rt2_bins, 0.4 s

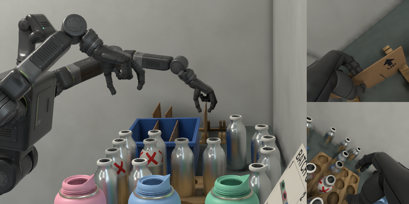R 499 -341 1125, 18 0 -98, 98 0 18, 63, tips 15 8 124, 24 86 126, 6 86 125, -10 40 66, -21 39 59. L 692 400 884, 0 0 -100, -100 1 0, 26, tips 15 -27 124, 21 -67 125, 4 -67 125, -9 -33 67, -20 -33 62. Base. Camera 778 -1748 1384, -14 97 -21, 99 13 -5

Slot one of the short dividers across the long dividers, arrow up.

0 128 128 128 128 128 128 88 128 128 128 128 128 128 128 128 128 128 128 128 128 128 128 128 128 128 128 128 128 248 129 114 125 129 134 126 128 135 127 128 128 128 128 128 128 128 128 128
